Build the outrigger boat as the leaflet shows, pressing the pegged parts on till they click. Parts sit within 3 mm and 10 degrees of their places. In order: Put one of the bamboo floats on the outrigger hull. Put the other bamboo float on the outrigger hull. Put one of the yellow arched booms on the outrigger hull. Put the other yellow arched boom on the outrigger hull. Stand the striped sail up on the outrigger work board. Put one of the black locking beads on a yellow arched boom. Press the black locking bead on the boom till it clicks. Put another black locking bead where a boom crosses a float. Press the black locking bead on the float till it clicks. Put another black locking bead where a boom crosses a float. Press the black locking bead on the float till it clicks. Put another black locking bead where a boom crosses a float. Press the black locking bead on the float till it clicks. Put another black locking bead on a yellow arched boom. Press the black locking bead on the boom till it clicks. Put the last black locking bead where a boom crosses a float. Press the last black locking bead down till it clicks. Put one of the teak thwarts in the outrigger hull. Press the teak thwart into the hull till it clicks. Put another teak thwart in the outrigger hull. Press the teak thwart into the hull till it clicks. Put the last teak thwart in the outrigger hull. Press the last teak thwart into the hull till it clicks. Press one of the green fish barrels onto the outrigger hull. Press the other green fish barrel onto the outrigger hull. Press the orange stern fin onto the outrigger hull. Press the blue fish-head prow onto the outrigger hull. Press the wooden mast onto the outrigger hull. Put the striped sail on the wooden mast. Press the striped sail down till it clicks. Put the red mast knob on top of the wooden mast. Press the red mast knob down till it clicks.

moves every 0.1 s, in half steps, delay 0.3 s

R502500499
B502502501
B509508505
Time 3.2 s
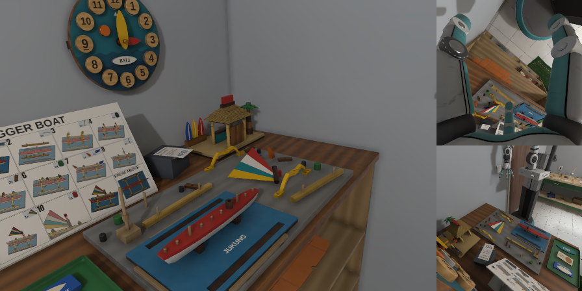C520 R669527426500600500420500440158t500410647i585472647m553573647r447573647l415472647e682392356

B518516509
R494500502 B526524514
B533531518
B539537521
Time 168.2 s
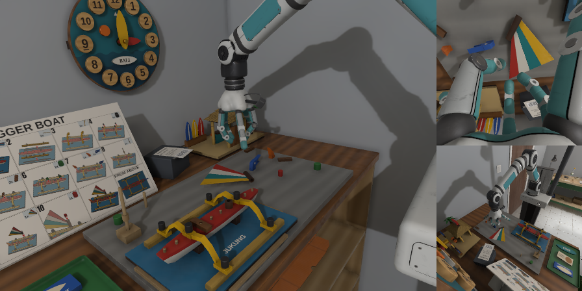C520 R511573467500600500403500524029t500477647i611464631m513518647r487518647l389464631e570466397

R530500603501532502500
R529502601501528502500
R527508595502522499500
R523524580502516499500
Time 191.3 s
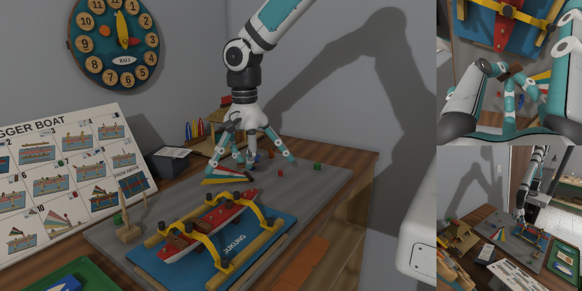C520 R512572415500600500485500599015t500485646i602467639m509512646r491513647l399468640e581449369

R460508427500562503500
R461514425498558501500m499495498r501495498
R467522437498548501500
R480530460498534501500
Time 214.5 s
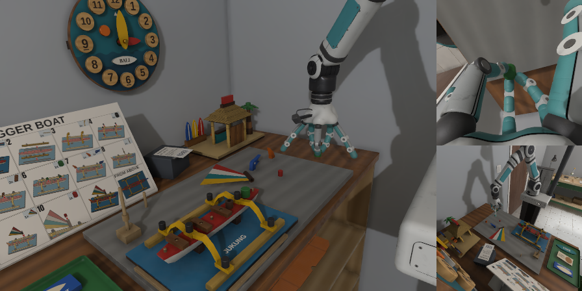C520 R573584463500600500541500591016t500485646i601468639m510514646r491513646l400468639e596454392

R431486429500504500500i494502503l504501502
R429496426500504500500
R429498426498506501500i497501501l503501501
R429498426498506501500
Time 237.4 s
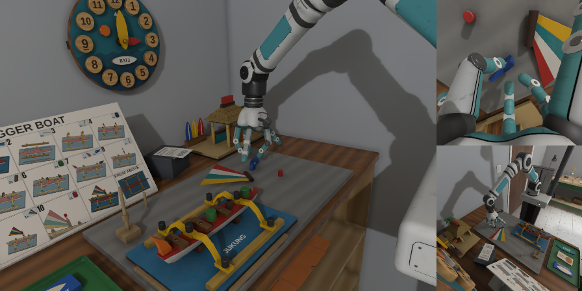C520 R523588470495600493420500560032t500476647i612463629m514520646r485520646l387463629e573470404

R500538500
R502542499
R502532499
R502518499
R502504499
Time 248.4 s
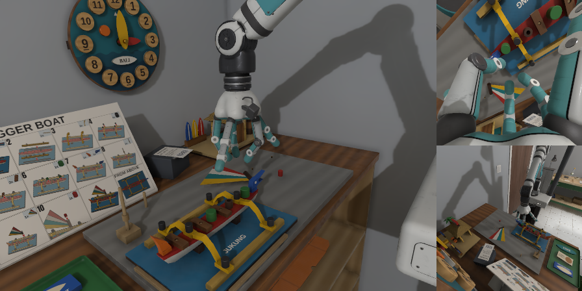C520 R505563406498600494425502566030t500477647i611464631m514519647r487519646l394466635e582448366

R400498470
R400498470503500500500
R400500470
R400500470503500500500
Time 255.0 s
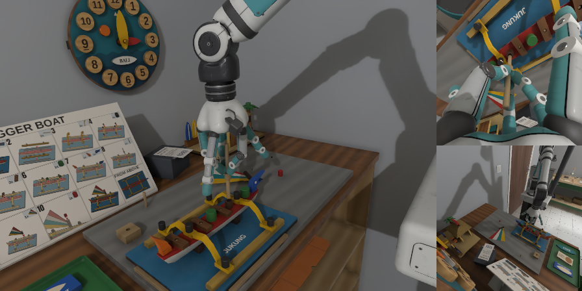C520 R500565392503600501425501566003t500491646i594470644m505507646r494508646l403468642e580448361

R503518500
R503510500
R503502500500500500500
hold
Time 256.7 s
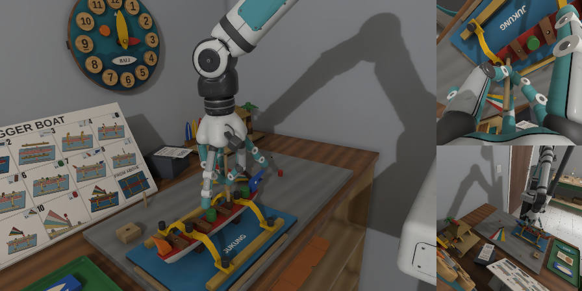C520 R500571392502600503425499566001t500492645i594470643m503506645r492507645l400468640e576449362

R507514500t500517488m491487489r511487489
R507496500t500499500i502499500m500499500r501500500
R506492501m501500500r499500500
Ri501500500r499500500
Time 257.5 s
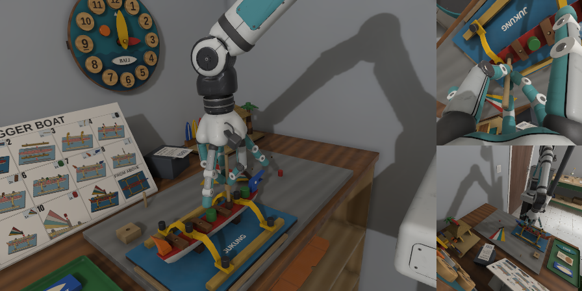C520 R500571392504600502425501566006t500489646i594470644m505508646r491509646l400468640e577449362

Rt500492501i511496492m507508500r498506501
R503494500t500495501i513495491m505505501l491497493
R503480500t500499501i512496491m502502502r500501501l492497493
R503462500t500500501i509497493l493497494
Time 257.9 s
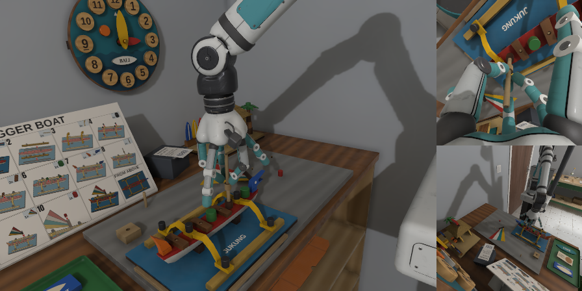C520 R500570392504600502425502566016t500484645i597469641m507512645r489513645l398467638e577449362

R503446500i505498495m500499501
R504438502l496499496
R504444505i502499498l498500498
R503460508i502499498l499500499
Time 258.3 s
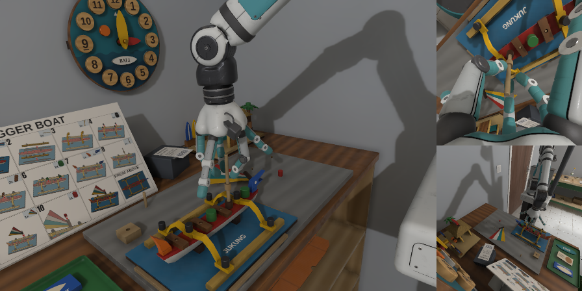C520 R500565392504600502425501566022t500481646i611464631m511516647r488515646l390464632e579448361

R504480505l498499498
Ri502500498
hold
Rl499500499
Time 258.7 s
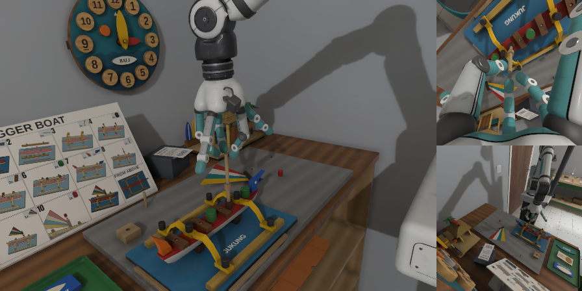C520 R501554393504600502425501566022t500481647i611463630m511515647r488515647l389464631e584446360

Rt500499500m500501500r500501500
Rt500490504m506508504r494508504
Rt500467507m519527507r481527507l498499498
Rt500448504m533545503r467545504
Rt500440496m534547497r466547497l498499498
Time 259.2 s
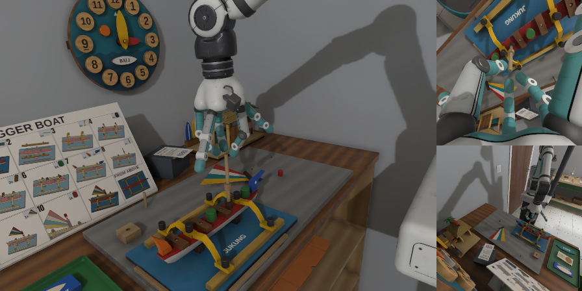C520 R501554393504600502425502566022t500481647i613464629m511515647r489515647l388464630e584446360

Rt500459493m526535493r475535493
hold
hold
Rt500498499
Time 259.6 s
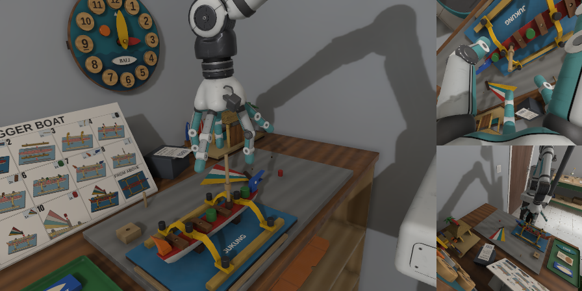C520 R501554393504600502425502566118t500431653i613464629m539554653r461554653l387463629e584446360

hold
Rr499501500
R502498503500502500500t500505500m499499500r501499500
R507502520500508500500t500509500m497496500r503496500
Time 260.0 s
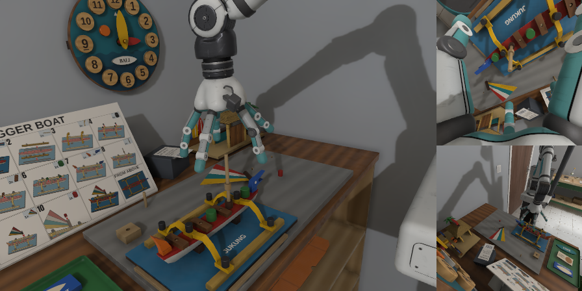C520 R501554393504600502425502566158t500411647i613464629m553572647r448572647l387463629e584446360

R512506536498518501500t500511500m495494500r505493500
R517508552497530502500t500510500m494492500r506492500
R519510561496540501500t500508500m494492500r506491500
R519512566496546501500t500506500m494492500r506491500
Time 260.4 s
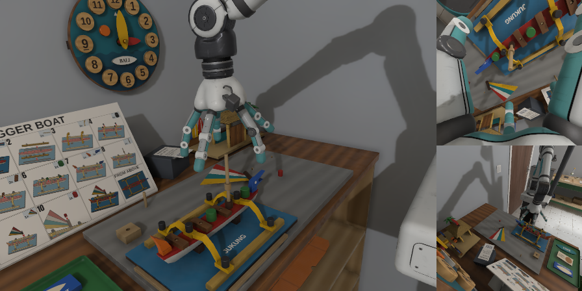C520 R501555394504600502427502568157t500415647i613464629m552571647r449571647l387463629e584447360

R518512567497548502500t500505500m494492500r506491500
R518510564495548504500t500505500m494492500r506492500
R520508560495550504500t500505500m494492500r506491500
R519508558497550502500t500506500m494491500r507491500
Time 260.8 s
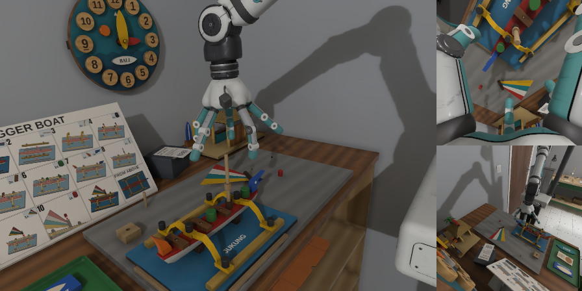C520 R504557407503600498449504586133t500426647i613464629m544561647r456560647l387463629e582448365

R517510555497550502500t500507500m494491500r507491500
R515510554497550502500t500508500m494491500r507491500
R517508555497550502500t500508500m493491500r507491500
R517508552495550504500t500508500m493491500r507491500
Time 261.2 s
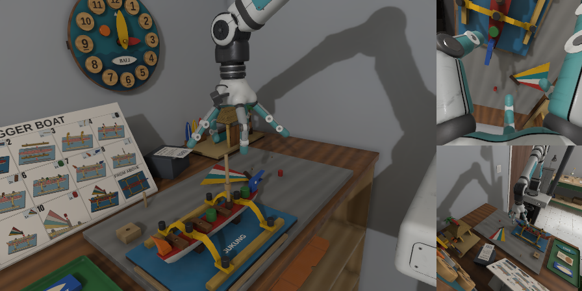C520 R508560420499600494484506599113t500432647i613464629m537551647r463550647l387463629e581449371

R517512552494550502500t500508500m493490497r507491496
R516512551496550501500t500509500m493490493r507490491
R516516551497550502500t500510500m493490489r507490488
R516522548497550502500t500511497m494492488r506491489
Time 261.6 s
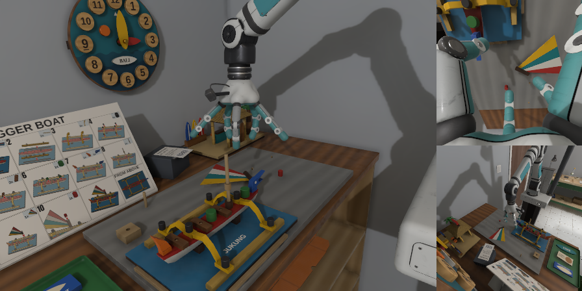C520 R510562432494599491523510597089t500442647i613464629m530541647r471540647l387463629e580451377

R516528548497550502500t500511494m494492492r506492494
R514534545497550502500t500511490m494492496r506492497
R513542540495550504500t500511489m497496499r502497499
R512550536495548504500t500510491m498497499r502497499
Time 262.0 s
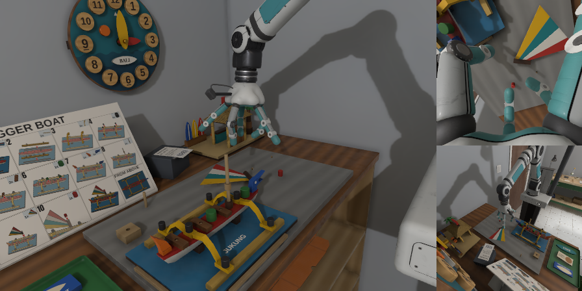C520 R513566443490599490558514580060t500454646i613464629m521528637r480527636l387463629e579454383

R510556530497546502500t500510496m498497500r501498500
R508560521497544502500t500508499
R506560515498538501500t500498502i499500501m499498499r501498499
R504550509498528501500t500503497i496501504m494493495r506492495l503501502
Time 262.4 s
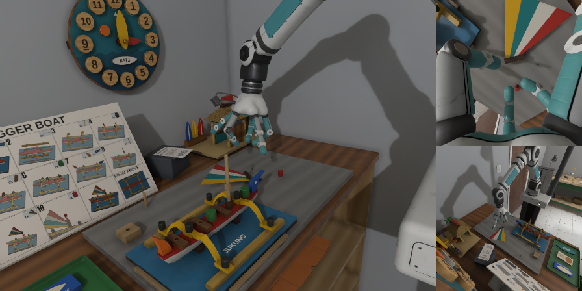C520 R516576453484598491583518553041t500468634i613464629m516522633r485521633l387463629e578458391

R504538502498516501500t500496499i500499500m499499500r501500500l501500500
R503520498501508502500t500501499i501500499l500500499
R502504499t500503500
R502498499500500500500t500509496i499501501m497496497r503496497l500500501
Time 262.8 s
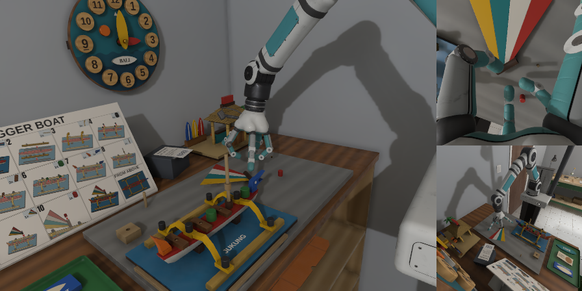C520 R516588457481598494594520526033t500472634i612464630m514518632r487518632l388463630e575463396

Rt500501500i501499499m501501500r499500500l499500500
Rt500500501i503499497
R502500499i503499497
R502512499500498503500r499502501
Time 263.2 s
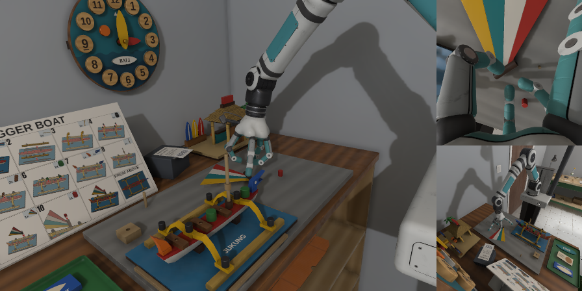C520 R517591457481598495595520523029t500477631i611464631m513518632r487518632l388463629e575464397

R503528498501498504500
R504538499501500504500i502499498
R503540500l498499498
R502534499
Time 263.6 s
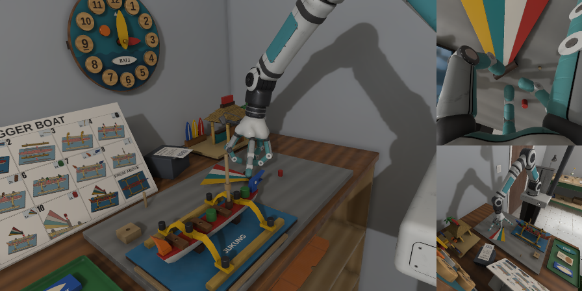C520 R516592456480598494595521523030t500476632i611464631m514519632r486518632l388464630e575464398

R502526499i501500499
R502514499l500500499
hold
hold
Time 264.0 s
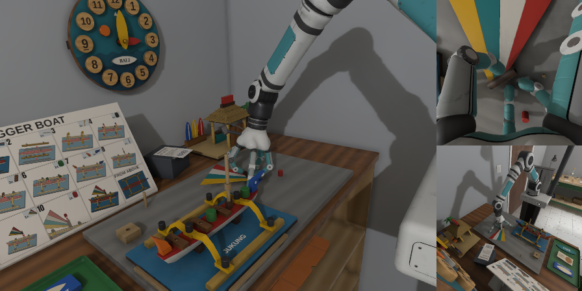C520 R517601456478598495595522523031t500476632i613463629m514519632r486519632l388463630e573468401

Rt500503500m498498501r501498501
Rt500504500m498497501r502497501l499500500
hold
Rt500504500m497496500r503496500
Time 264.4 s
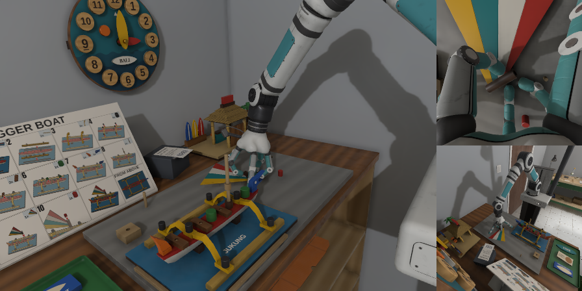C520 R517603456478598495595522523030t500476632i611464631m514519632r486519632l388463629e572469402

Rt500499501m497496500r503496500
Rm497496500r503496500
Rm497496500r503496500
Rm497496500r503496500
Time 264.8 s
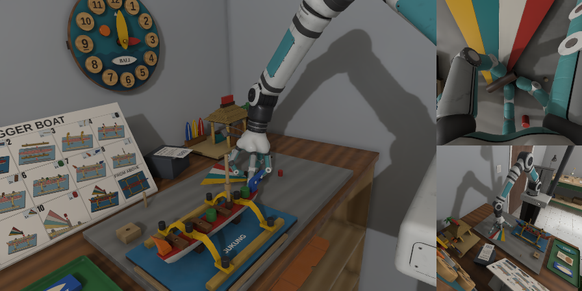C520 R516603456478597495595522524022t500480632i611464631m511515633r489515632l387463629e572469402

Rm498498500r500501500
Rt500501499i501499499m499499498r501499498
Rt500504498i499500501m499498497r502498497l503501503
Rt500505497i495501504m498497496r503496496l507502506
R502494499t500505498i492503506r502496497l507502506
R502484499i493502506l507502506
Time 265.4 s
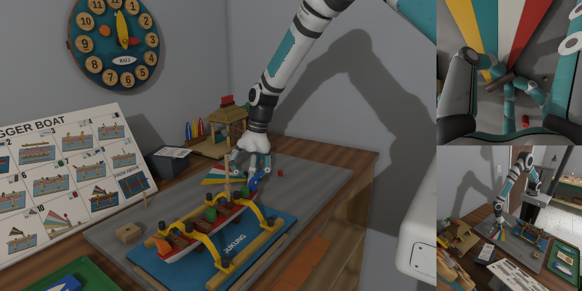C520 R517603457478597495595523523018t500478632i611464631m508511633r491512633l387463629e572469402

R502470499i494502505m498497499r502497499l506502505
R503460498i494502504l506502505
R502446499500498500500t500503499i495502503
R499430496500496500500
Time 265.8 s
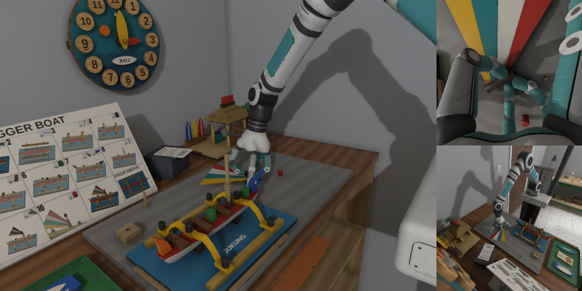C520 R517602456478597495595522523013t500482630i605466636m507510631r493510630l394465635e572468401

R493416490500494500500i495502503
R486412481500492500500t500504498i493502504m497497497
R475420471498492501500
R465434461498492501500r503497497
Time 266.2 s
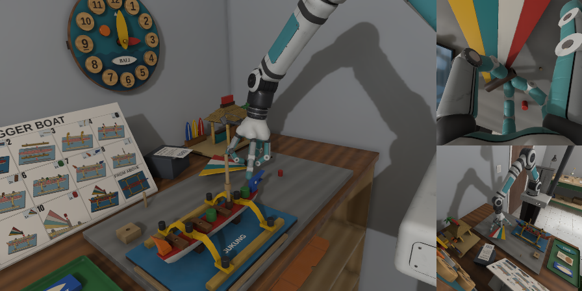C520 R517590456478597495594522525012t500482631i599468640m507509632r493510631l399467639e576463396

R463454458500494500500i497501501
R469474463500496500500
R482488476i497501501
hold
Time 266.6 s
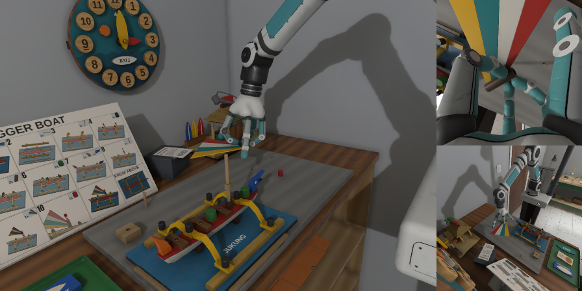C520 R511573450478597493593523530012t500482631i593470644m507510632r493510631l400467640e579457388

R502498499
hold
hold
hold
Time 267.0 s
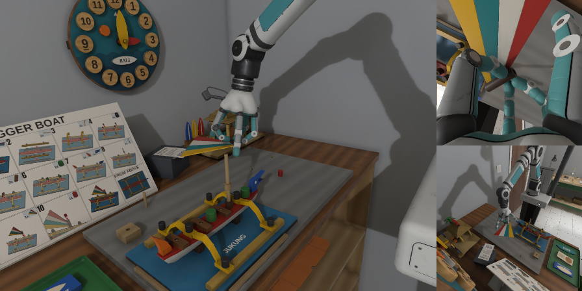C520 R506570444479597493592522532012t500482631i589471645m507510632r493510631l400467640e578455385

Rl499500499
Rl505502503
hold
Rl505502503
Rl505502503
Rl506502503
Rl506501503
Rl506501503
hold
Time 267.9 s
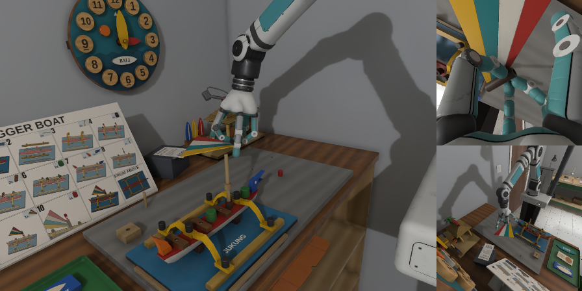C520 R506570444479597493592523532012t500482631i589471645m507510632r493510631l405470643e578455385

hold
Rl498500499
Rl506502502
hold
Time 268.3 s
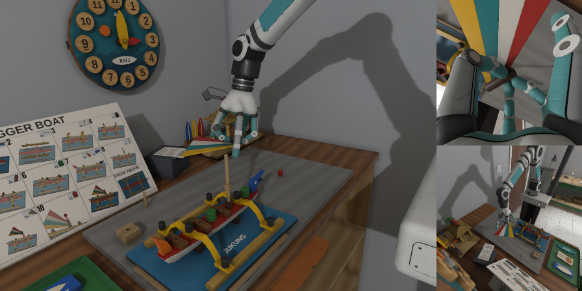C520 R506570444479597493592523532012t500482631i589471645m507510632r493510631l412471647e578455385

hold
Rl506502502
Rl506502502
Rl506502502
Rl506502502
hold
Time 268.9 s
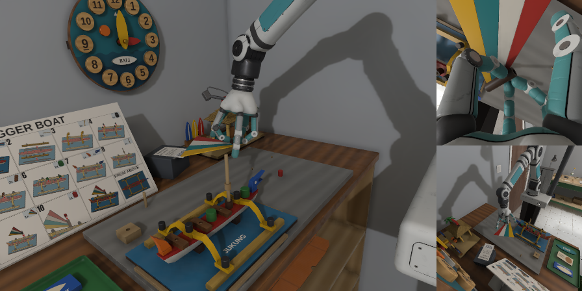C520 R506570444479597493592523532012t500482631i589471645m507510632r493510631l418473649e578455385

hold
B496500500
B486499500
B471499500
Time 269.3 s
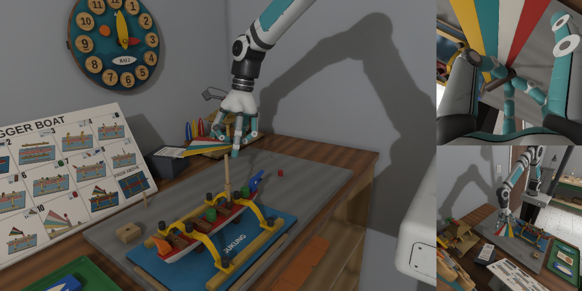C520 R506570444479597493592523532012t500482631i589471645m507510632r493510631l425475651e578455385

B458498501
B448498501
B443498501
B443498501
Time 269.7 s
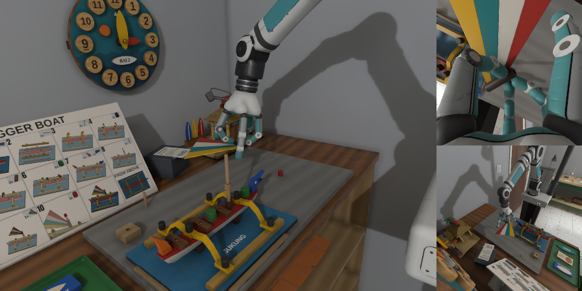C520 R510570441479597492592522532012t500482631i589471645m507510632r493510631l426476651e583455381

B448497501
B457498500
B469499500
B483499500
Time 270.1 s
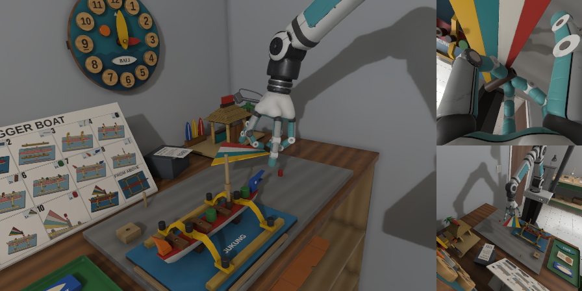C520 R529570425479597493592523532012t500482631i589471645m507510632r493510631l426476651e601455365

hold
hold
hold
hold
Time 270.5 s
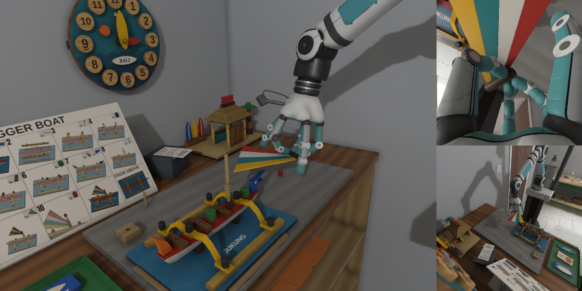C520 R541570415478597493592523532012t500482631i589471645m507510632r493510631l426476651e612455356

hold
R500472497504498502500
R492448496510498507500
R479436488526492515500
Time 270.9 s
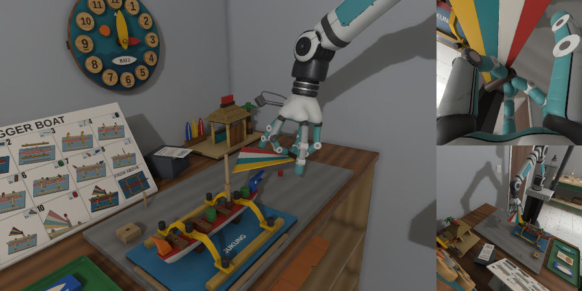C520 R540570416479597492592523532012t500482631i589471645m507510632r493510631l426476651e612455357

R466436478542486523500
R461438472552484529500
R460444470554484532500
R463450471554484535500
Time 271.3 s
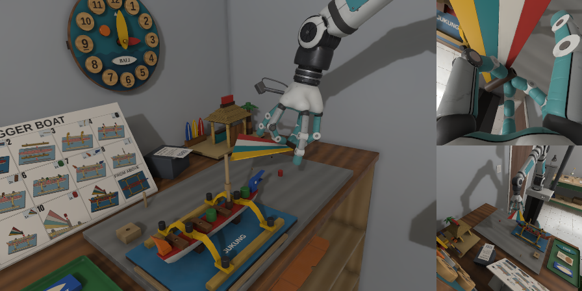C520 R537561415473596502590524537012t500482631i589471645m507510632r493510631l426476651e616451350

R466454468552482536500
R468458464552482536500
R470462460551482534500
R473466455549482535500
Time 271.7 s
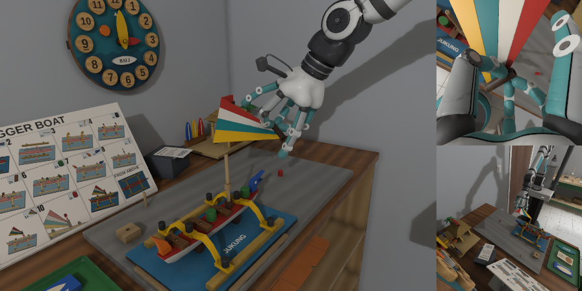C520 R528549410450580533578524558012t500482631i589471645m507510632r493510631l426476651e627445335

R477470452547482535500
R484478452544482535500
R487484452541482534500
R485492454538484534500
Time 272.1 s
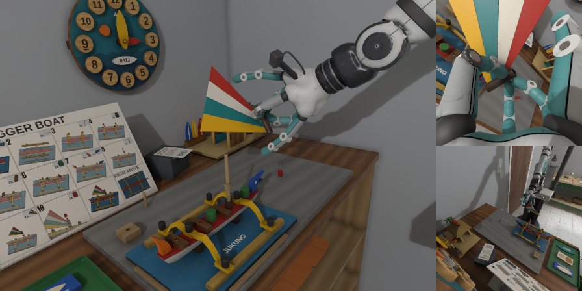C520 R520540401428548550563516576012t500482631i589471645m507510632r493510631l426476651e631443330

R477504460534484532500
R452522489522488523500
R429534519511494514500
R435536527505498506500
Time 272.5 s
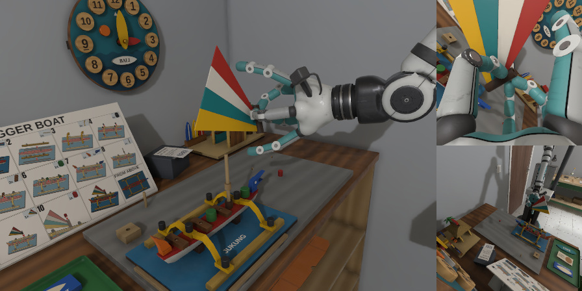C520 R516535391414512549550504586012t500482631i589471645m507510632r493510631l426476651e623445333

R458526521
R483512510
hold
hold
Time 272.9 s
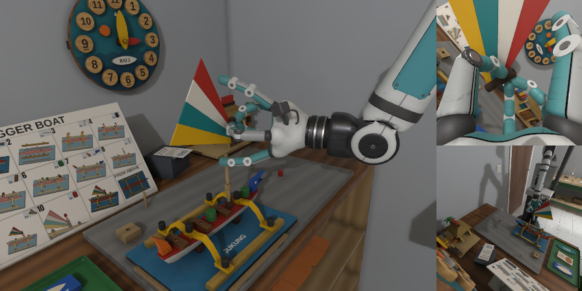C520 R503541391411497545545500589012t500482631i589471645m507510632r493510631l426476651e604454342

R504504502500498500500
R502508503498496501500
R504506505498496501500
R504502502500496500500
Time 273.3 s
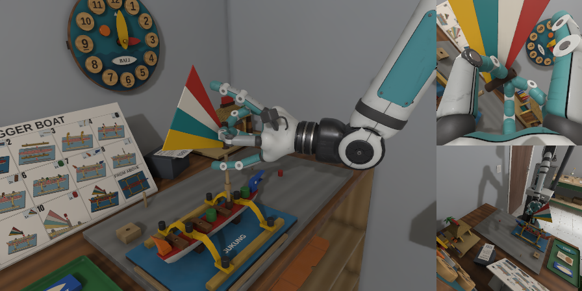C520 R500543392411496545545500589012t500482631i589471645m507510632r493510631l426476651e601456343

R506500501498496501500
R504502499498494501500
R503502500500494500500
R502500503500494500500
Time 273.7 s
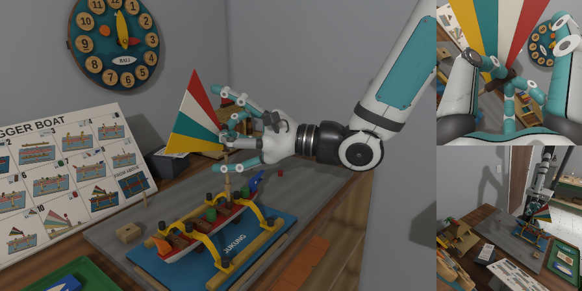C520 R500545393409496542542500591012t500482631i589471645m507510632r493510631l426476651e600457345

R504504502
R503510500
R502514499
R503514500
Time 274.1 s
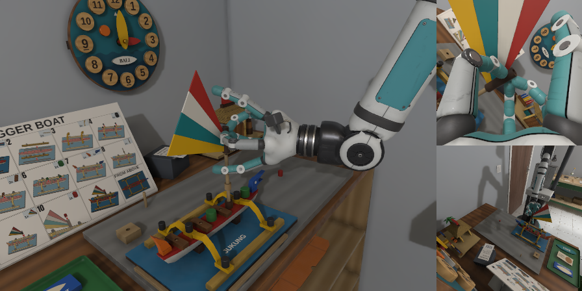C520 R500545393408496538538501592012t500482631i589471645m507510632r493510631l426476651e600457346

hold
R504500499
hold
hold
